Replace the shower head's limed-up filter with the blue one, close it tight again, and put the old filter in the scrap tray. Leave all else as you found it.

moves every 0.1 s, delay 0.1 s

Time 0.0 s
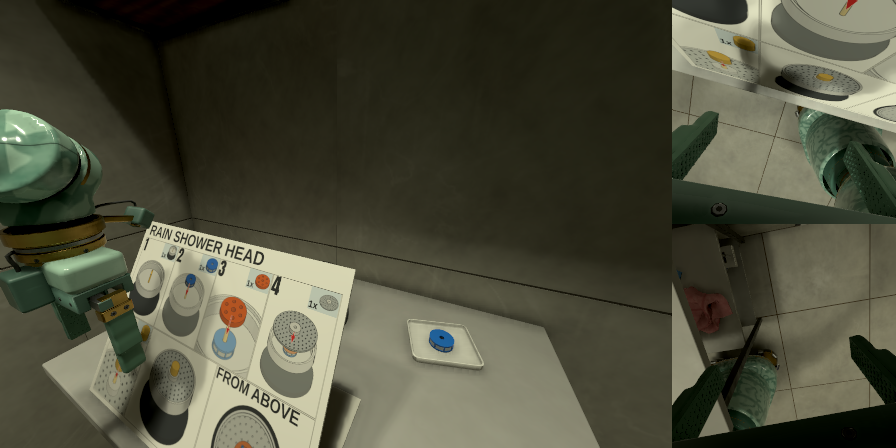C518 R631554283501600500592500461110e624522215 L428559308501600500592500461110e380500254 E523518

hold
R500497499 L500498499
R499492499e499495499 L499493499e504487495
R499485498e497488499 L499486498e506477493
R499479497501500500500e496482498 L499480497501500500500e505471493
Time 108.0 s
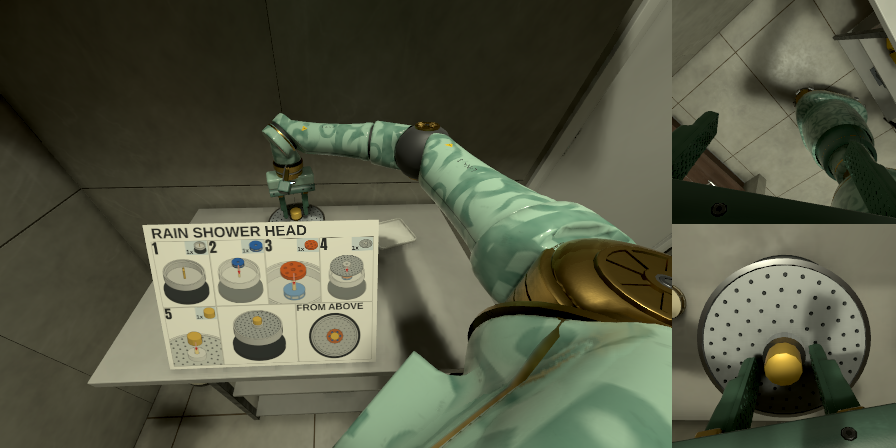C542 R471607379500600500411501455044e536545348 L382552219500600501575499566110e414484156 E459542

R500499500499447500500
R500499500499447500500
R500499500500447501500
R501500499500447501500
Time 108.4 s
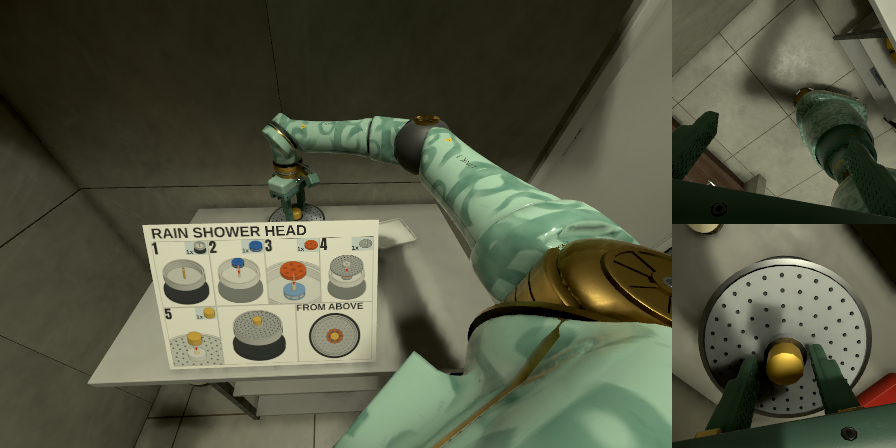C542 R471607379501600500460500409044e535543348 L382552219500600501575499566110e414484156 E459542

R501500499500447500500
R500499500500446500500
R500499500500447500500
R500499500500459500500
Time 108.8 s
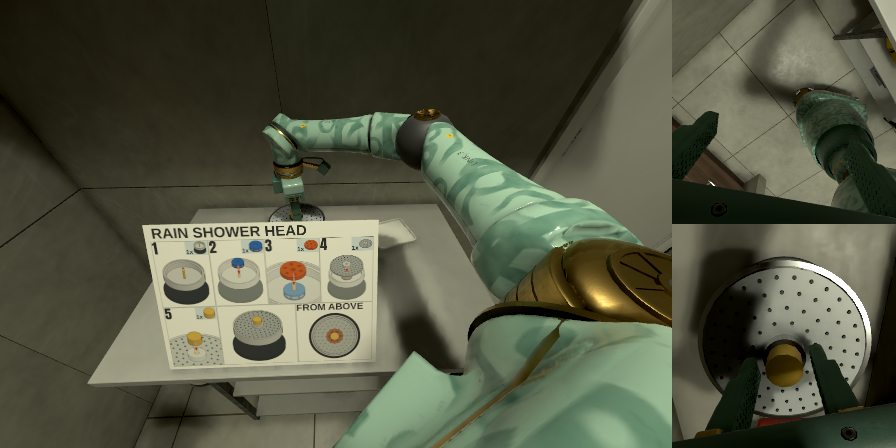C542 R471607379500600501546501411044e536540348 L382552219500600501575499566110e414484156 E459542

R500499499499480500500
hold
R501500500500500500500
R501500500500500500471
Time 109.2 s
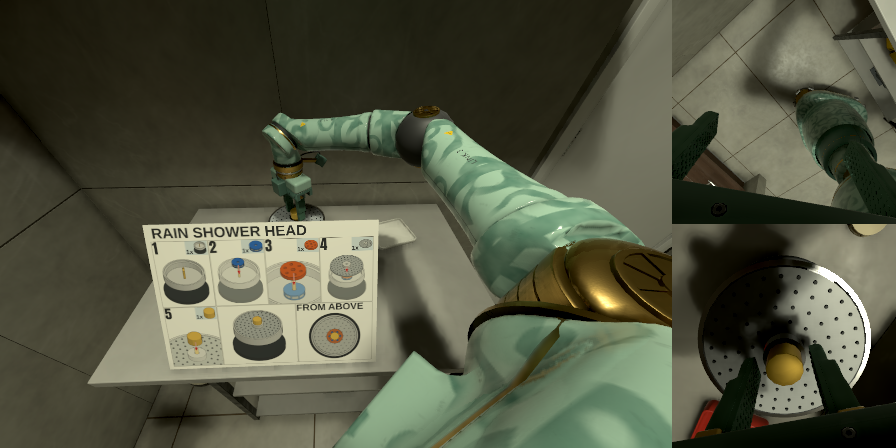C542 R471607379500600500568500427044e535540348 L382552219500600501575499566110e414484156 E459542

hold
hold
hold
R500500500501512500500
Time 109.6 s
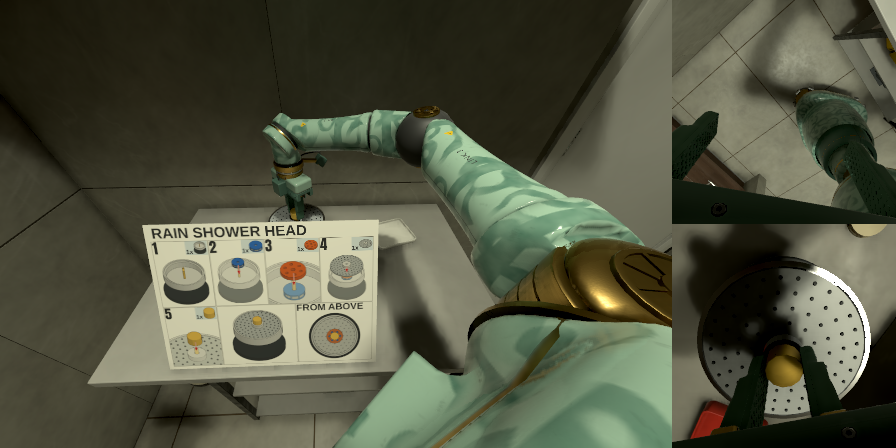C542 R471607379500600500568500427029e535540348 L382552219500600501575499566110e414484156 E459542

R500500500501532500500
R500500500500547500500e501508500
R500500500500553500500
R500500500500553500500
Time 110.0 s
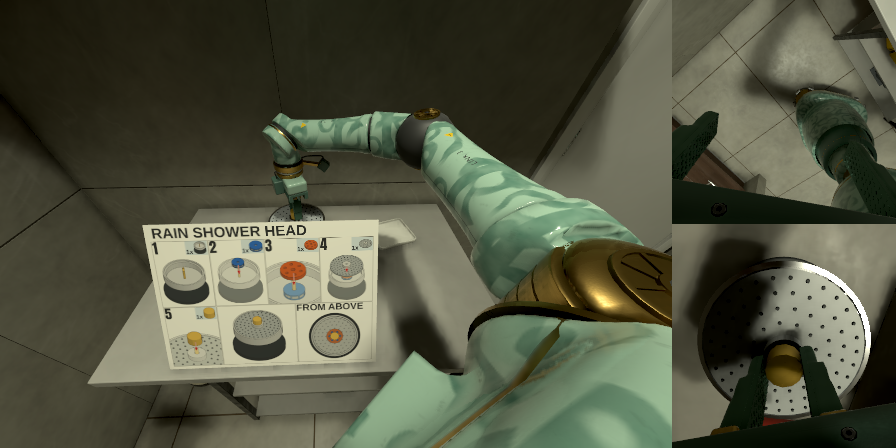C542 R471607379500600500534500406029e536541348 L382553219500600501575499566110e414484156 E459542

R500500500500553500500
R500500500501553500500
R500500501501553500500
R500500501501552500500
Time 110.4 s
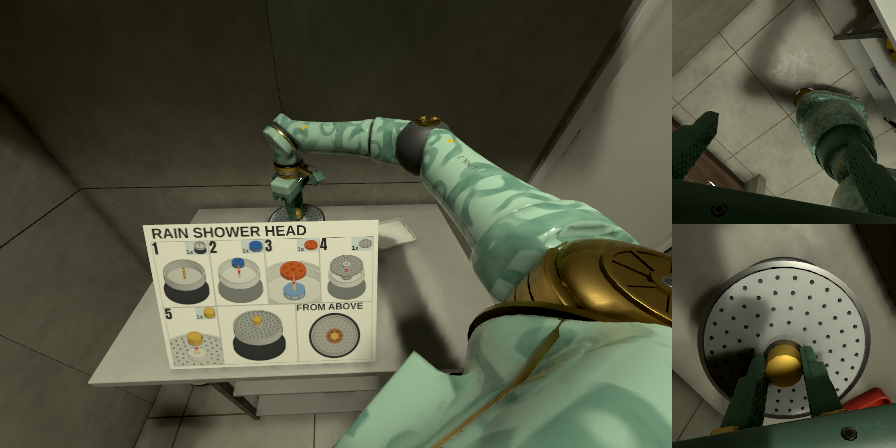C542 R471608378500600500449500414029e536544348 L382553219500600501575499566110e414484156 E459542

R500500501500553499500
R500500501500553499500
R500500501501553500500
R500500501501553500500
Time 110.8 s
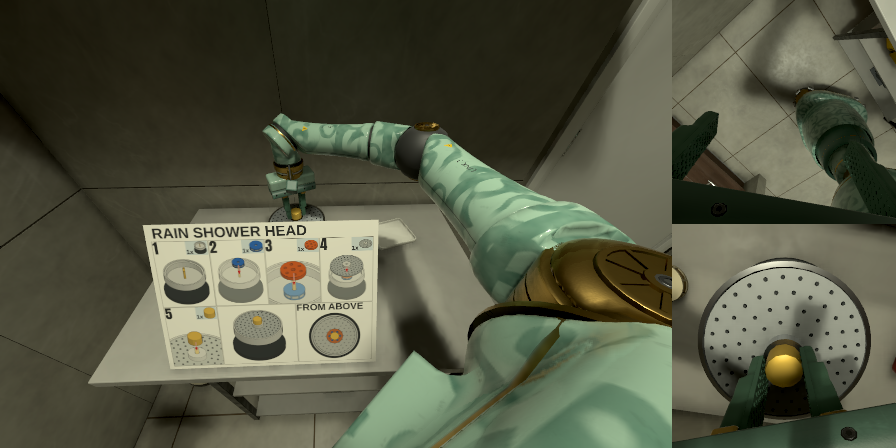C542 R471608378500600499406500466029e536546348 L382553219500600501575499566110e414484156 E459542

R500500501501553499500
R500500501501553499500
R500499501500553499500
R500499501500553499500
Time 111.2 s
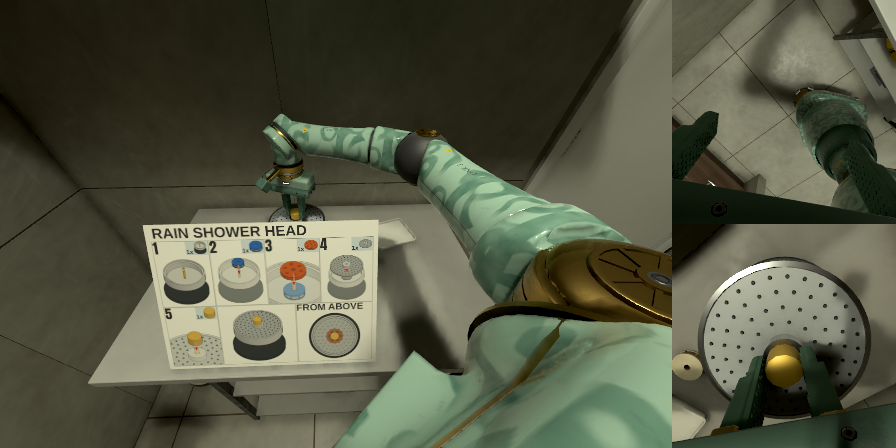C542 R471608378500600500409500542029e536549348 L382553219500600501575499566110e414484156 E459542

R500499501500552499500
R500499501500553499500
R500499501500553500500
R500499501500553500500
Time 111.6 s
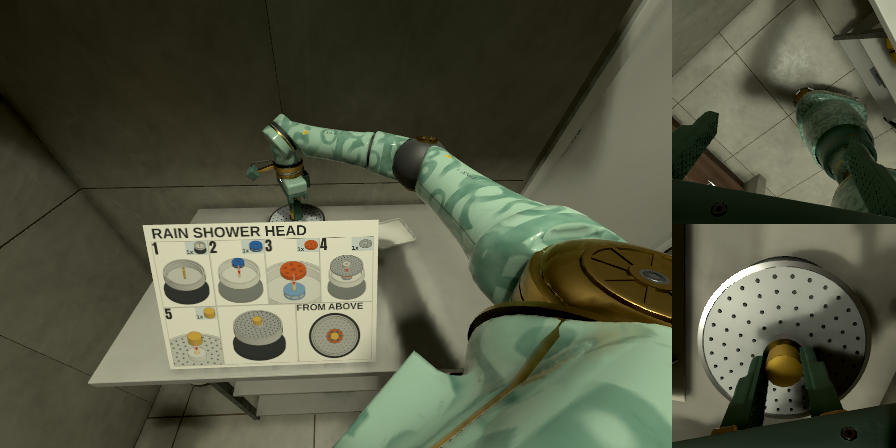C542 R471608379500600500464500593029e536551347 L382553219500600501575499566110e414484156 E459542

R500499500500553500500
R500499500500553500500
R500499500500553500500e498511498
R500499500500541500500
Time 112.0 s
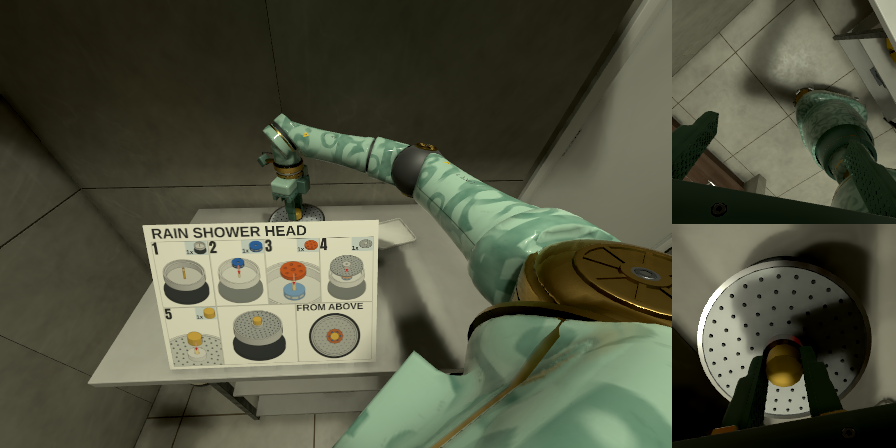C542 R471608378500600500541500591029e536555347 L382553219500600501575499566110e414484156 E459542

R500499500500520500500
R500499500500506500500
hold
hold
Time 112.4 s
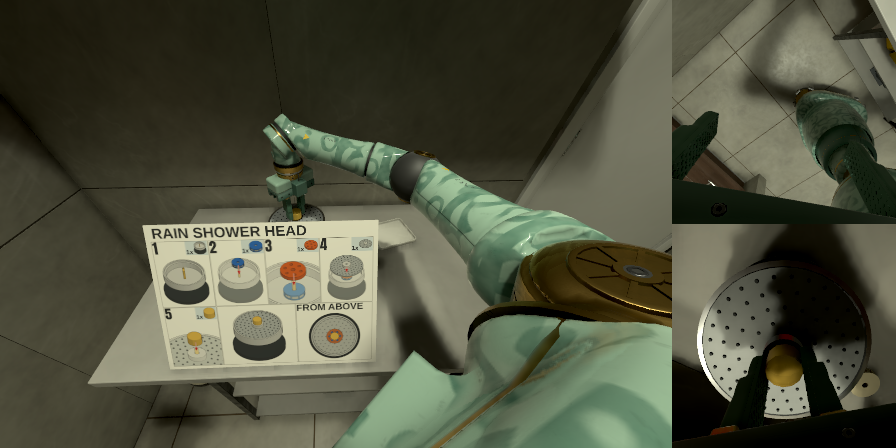C542 R471608379500600500572500570029e535557346 L382553219500600501575499566110e414484156 E459542

R500499500500500500515
hold
hold
hold
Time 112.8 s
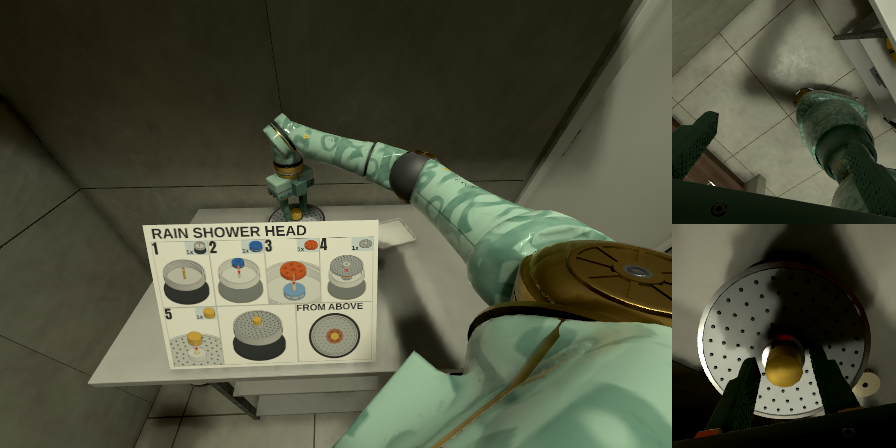C542 R471608379500600500572500569044e535557346 L382553219500600501575499566110e414484156 E459542

R500500499500488500500
R500500499500468500500
R501499500500454500500
R501499500500449500500
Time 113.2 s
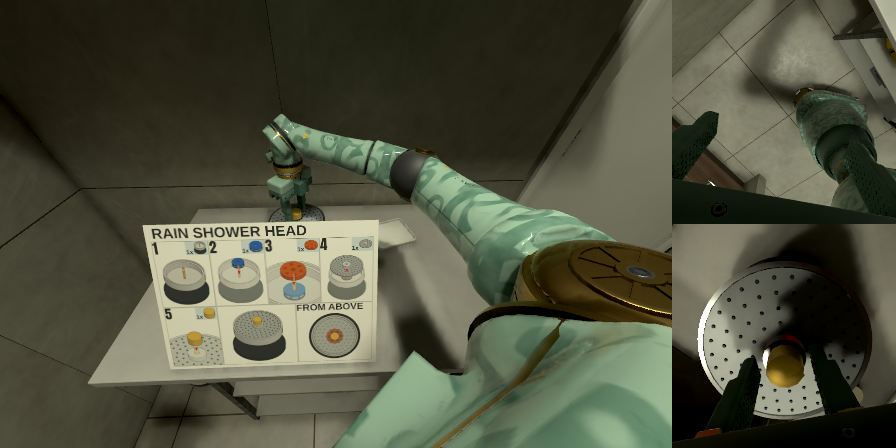C542 R471608379500600500548500588044e535556346 L382553219500600501575499566110e414484156 E459542

R501500500500448500500
R501500500500448500500
R500499500500448500500
R500499499500448500500
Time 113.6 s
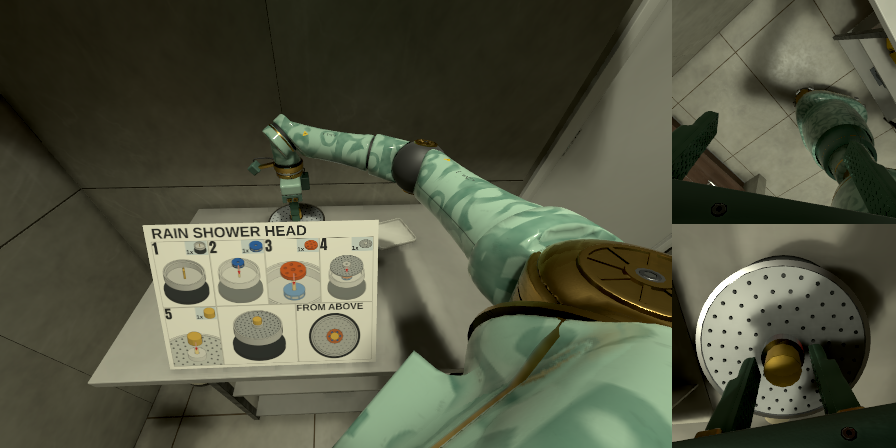C542 R471608379500600500474500597044e536553347 L382553219500600501575499566110e414484156 E459542

R500499499500449501500
R501499500500449501500
R501499500500448500500
R500500500500448500500
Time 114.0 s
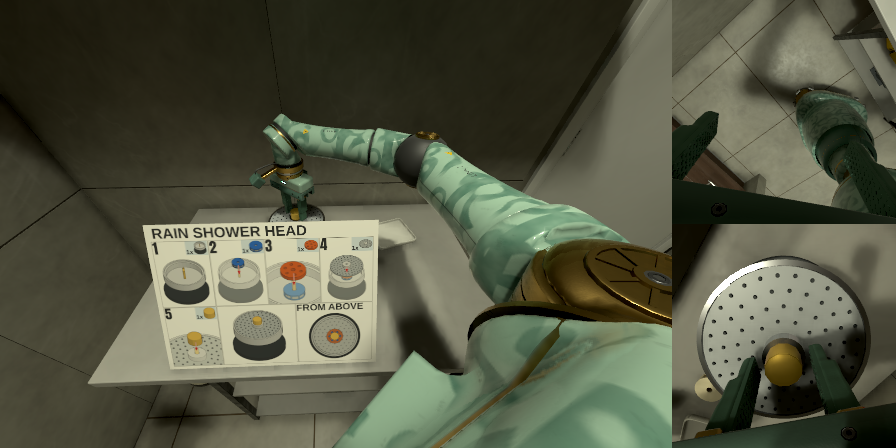C542 R471608379500600500415500552044e536549347 L382553219500600501575499566110e414484156 E459542

R500500500500448500500
R500499500500449500500
R501499499500448500500
R500499500500448500500
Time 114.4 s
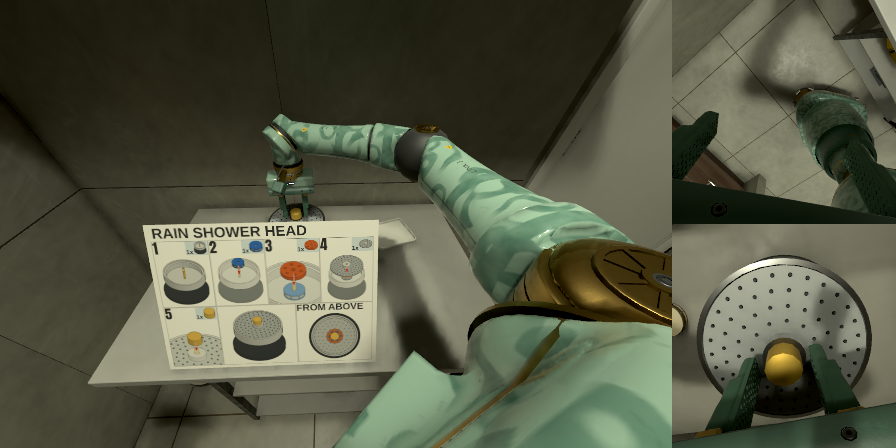C542 R471608379500600500402500479044e536547348 L382553219500600501575499566110e414484156 E459542

R501500500499449500500
R500499500500449500500
R500499499500449500500
R500499499500449501500
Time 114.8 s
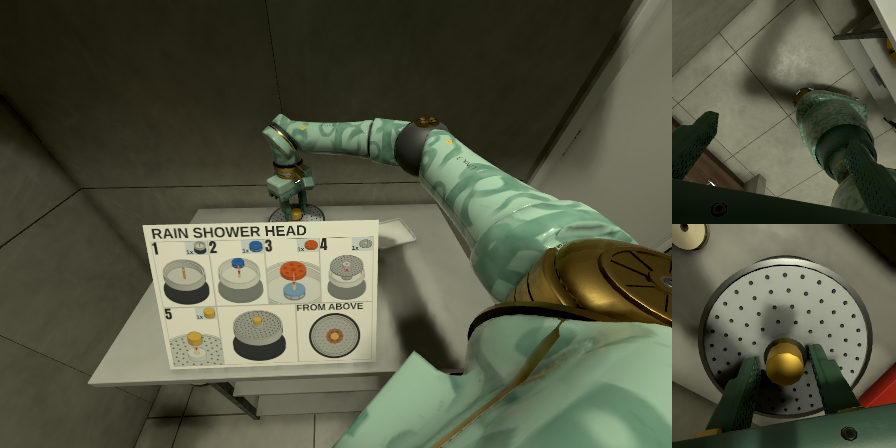C542 R471608379500600500444501417044e536544348 L382553219500600501575499566110e414484156 E459542

R501499500499448501500
R501500500499448500500
R500500500500460500500
R500499500500480500500
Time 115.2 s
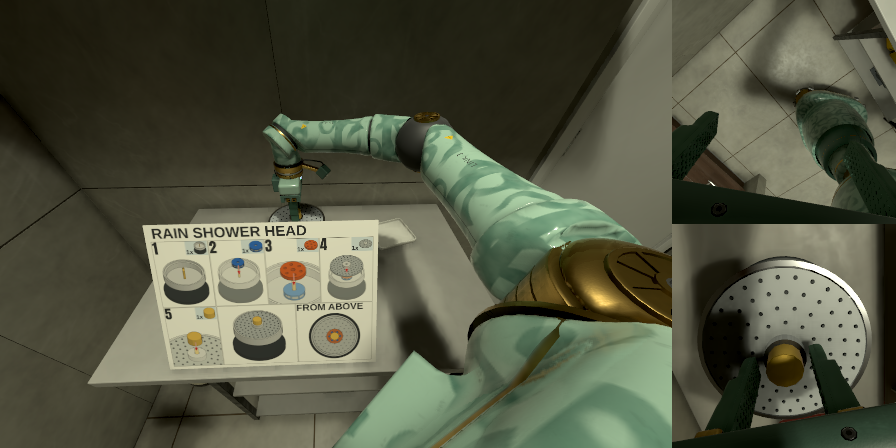C542 R471608379500600500515500401044e536542348 L382553219500600501575499566110e414484156 E459542

hold
hold
R500500499500500500471
hold
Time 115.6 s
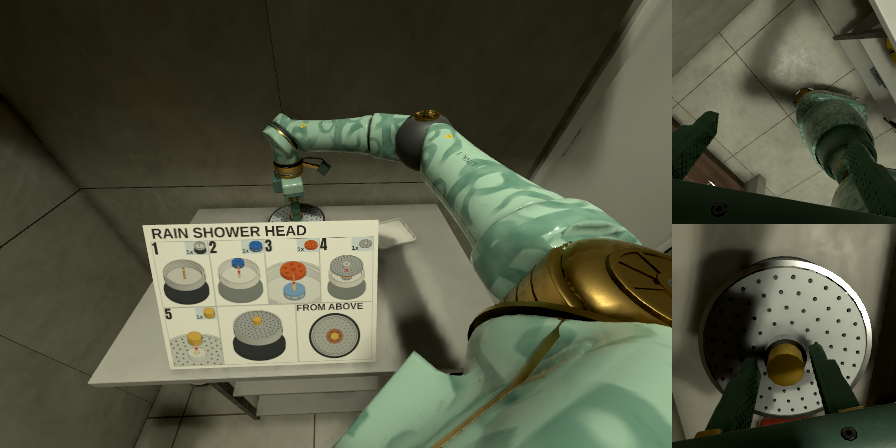C542 R471608379500600500525500403044e535541348 L382553219500600501575499566110e414484156 E459542

hold
hold
R500500500500512500500
R500500500501532500500
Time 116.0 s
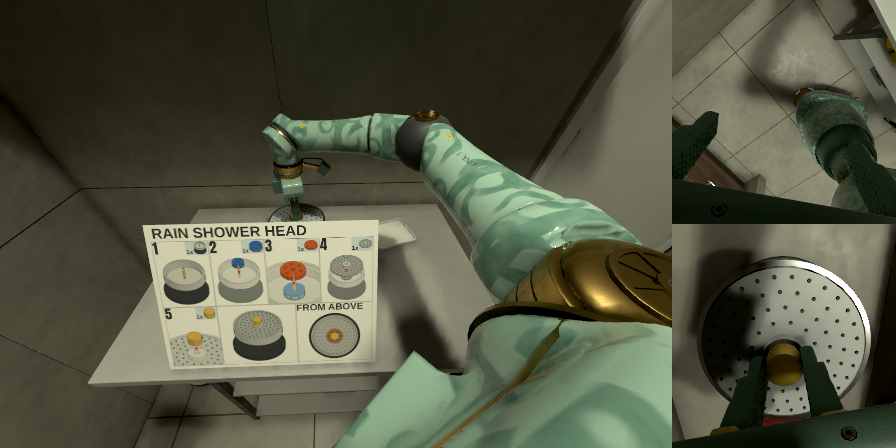C542 R471608379500600500523500403029e535541348 L382553219500600501575499566110e414484156 E459542

R500500500501546500500
R500500500501551500500
R500500500501552500500
R500500500501551500500
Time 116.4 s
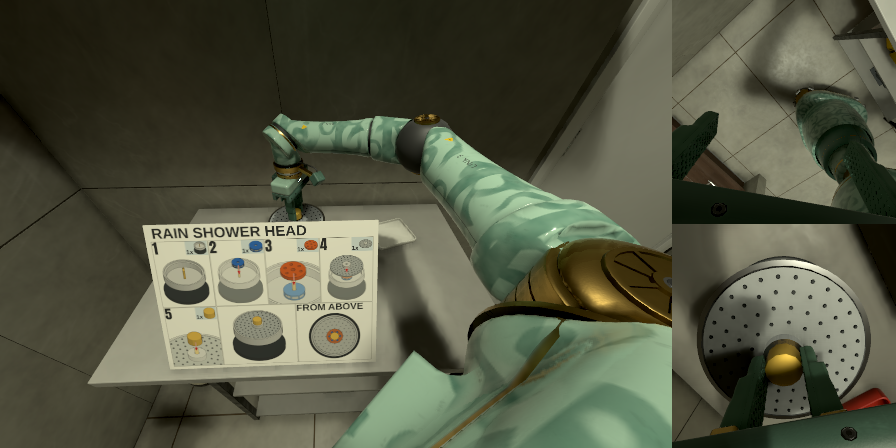C542 R471608378500600500458500409029e536543348 L382553219500600501575499566110e414484156 E459542

R500500501501551499500
R500500501500551499500
R500500501500551499500e500509499
R500500500501551499500
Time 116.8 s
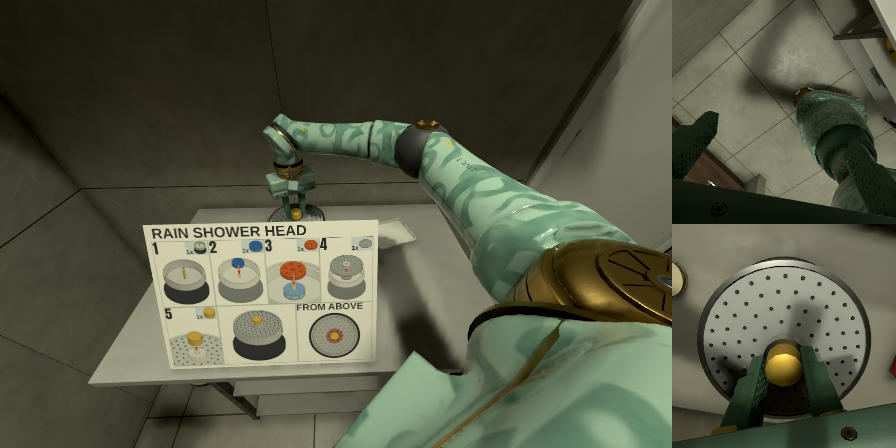C542 R471608379500600499407500462029e536545348 L382553219500600501575499566110e414484156 E459542

R500500500501551499500
R500500500501551500500
R500500500500551500500
R500500500500551500500
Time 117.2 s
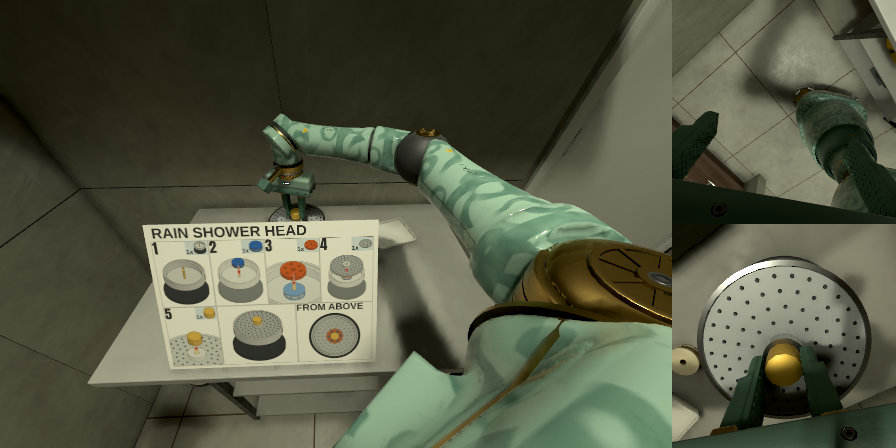C542 R471608378500600500410500544029e536549347 L382552219500600501575499566110e414484156 E459542

R500500500500552500500
R500500500500552499500
R500500500500551499500
R500500500500551500500
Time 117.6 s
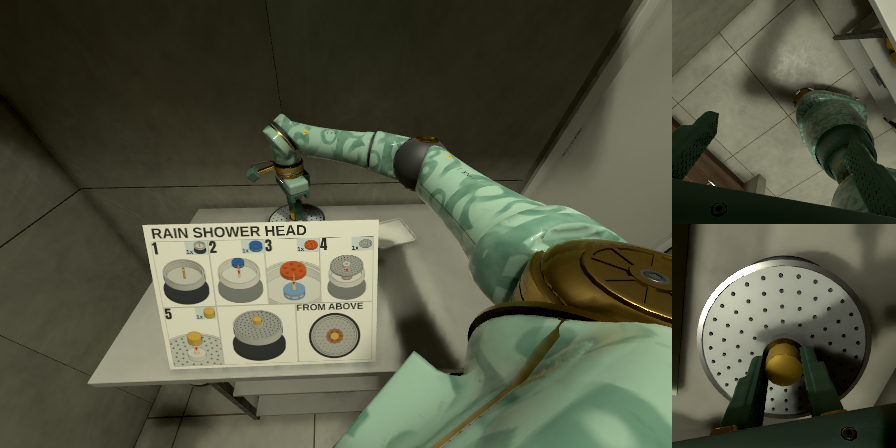C542 R471608378500600500457500591029e536551347 L382552219500600501575499566110e414484156 E459542

R500500500500551500500
R500500500500551500500
R500500500500547500500
R500500500500540500500
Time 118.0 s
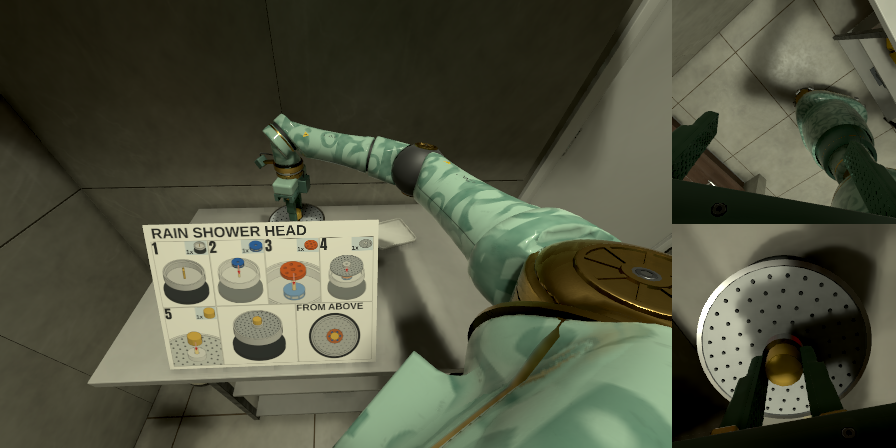C542 R471608378500600500530500595029e536554347 L382552219500600501575499566110e414484156 E459542

R500500500500529500500
hold
R500500500500504500500
hold
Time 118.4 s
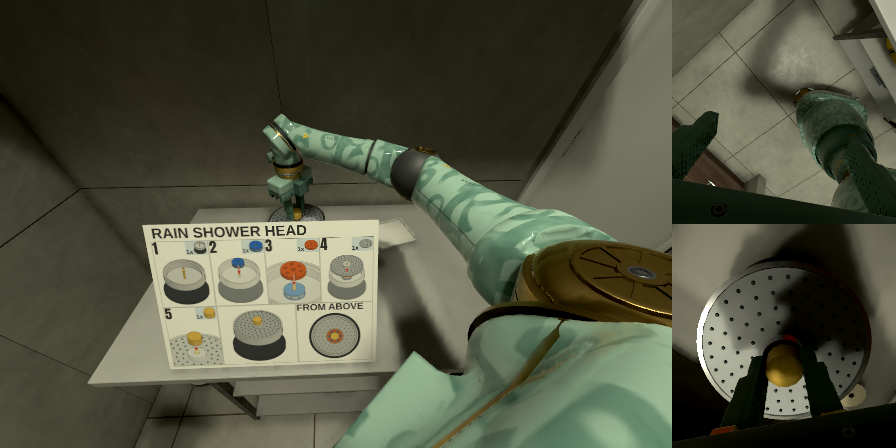C542 R471608379500600500559500581029e536556346 L382552219500600501575499566110e414484156 E459542

hold
R500500500500500500523
hold
hold
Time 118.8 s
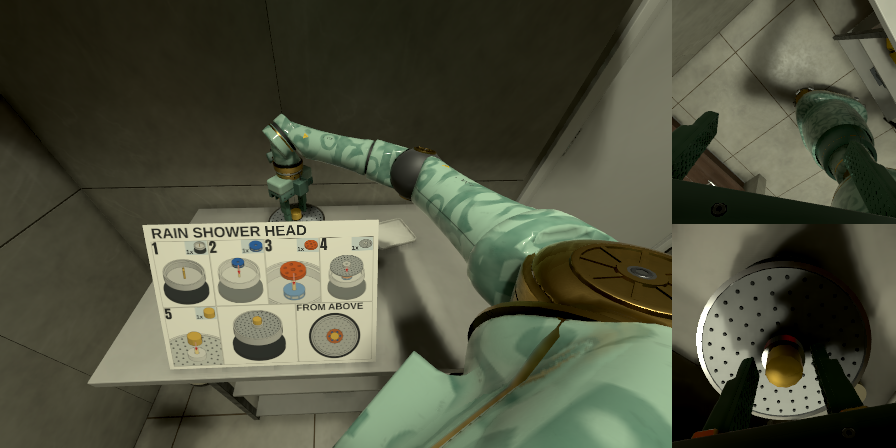C542 R471608379500600500559500580052e535556346 L382552219500600501575499566110e414484156 E459542

R501499499
R501496499
R501491500
R505488499500499500500
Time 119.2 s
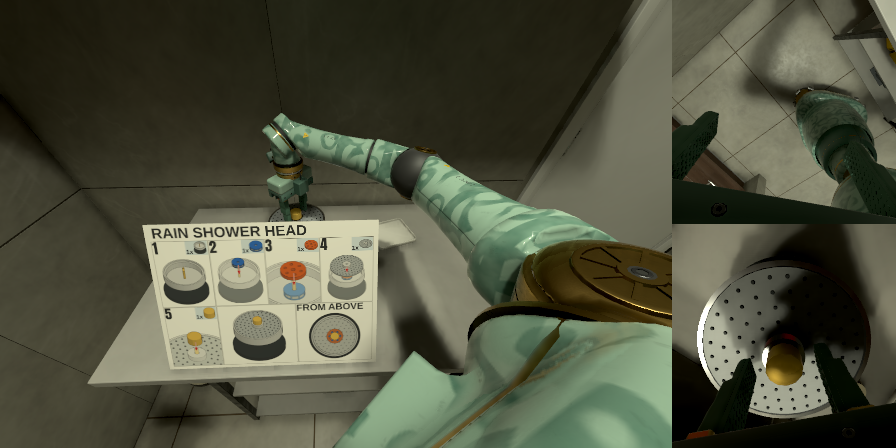C542 R471606379500600500560500580052e536555347 L382552219500600501575499566110e414484156 E459542

R513486498500496500500
R525491496500492500516
R539500494499488500500
R547509494499487500500
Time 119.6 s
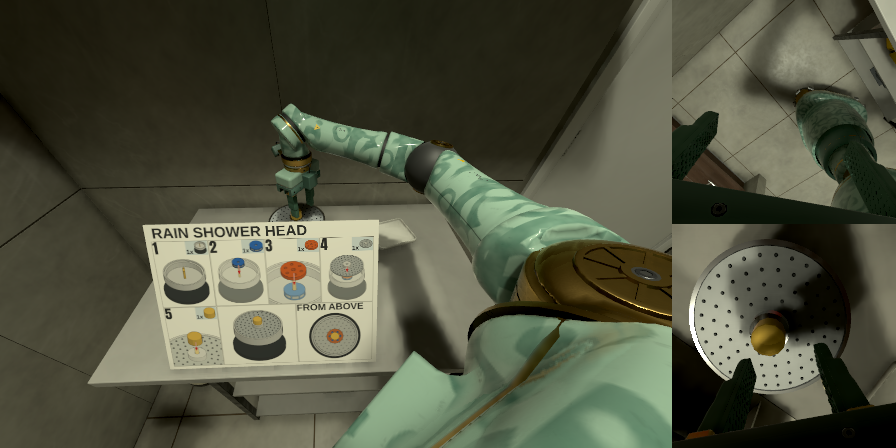C542 R478603378500600500553500585066e542553347 L382553219500600501575499566110e414484156 E459542

R549515494499486500500
R547520493500486500500
R545525493500486500500
R541530494499486500500
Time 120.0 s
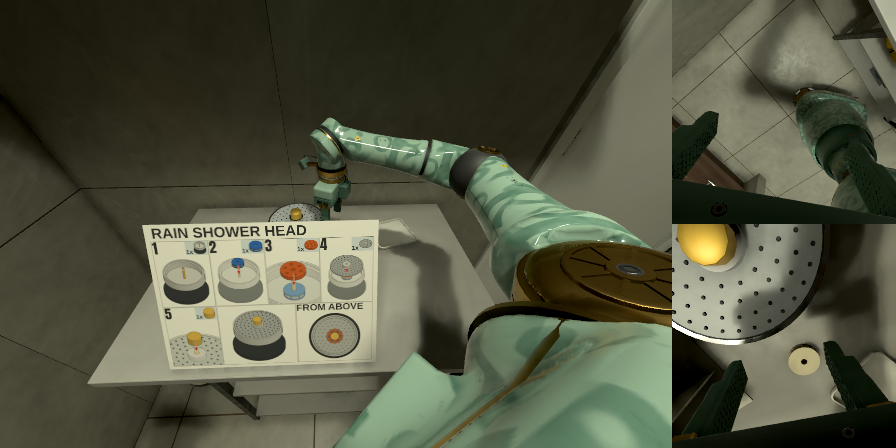C542 R498610375500600501534500594068e562555345 L382552219500600501575499566110e414484156 E459542

R536535495499486500500
R526534497500487500500
R516530498500490500500
R507520499500494500500
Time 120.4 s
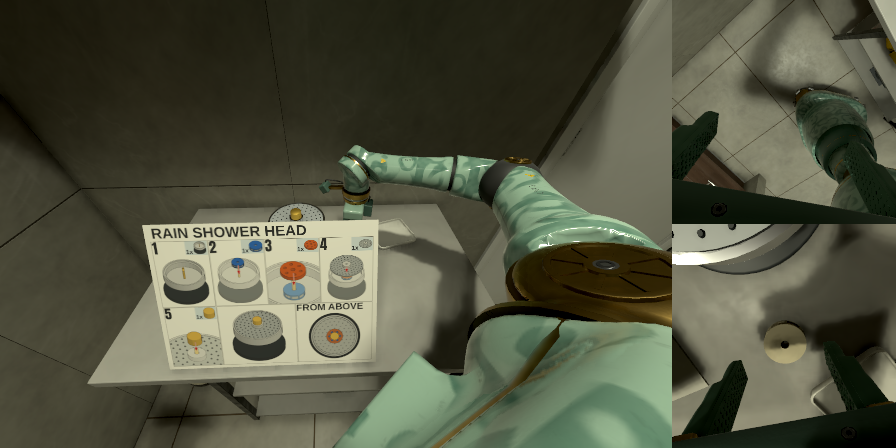C542 R512624373500600500515500599068e575558340 L382552219500600501575499566110e414484156 E459542

R502509500
hold
hold
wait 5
R499507499
